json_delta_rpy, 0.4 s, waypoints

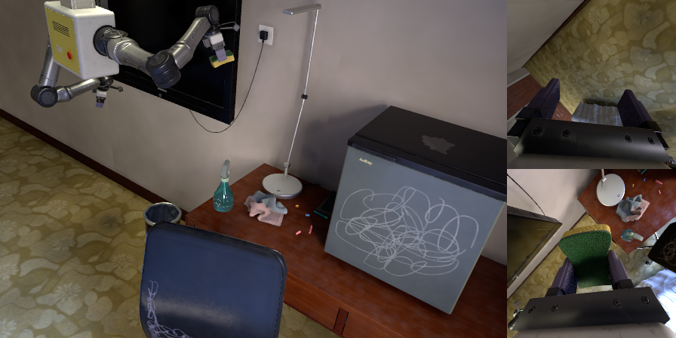R 336 -548 1380, 32 -16 -94, -44 -90 0, 48. L 198 310 934, 2 52 -85, -51 -73 -46, 94. Base. Camera -834 -1821 1867, 65 57 -51, 69 -72 8

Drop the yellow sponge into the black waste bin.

{"right": {"position": {"x": 0.1, "y": -0.8, "z": 0.5}, "grip": 0.48}, "left": {"position": {"x": 0.1, "y": -1.2, "z": -0.2}}, "base": {"forward": -2.3, "left": 17.4, "turn_left": 0.2}}
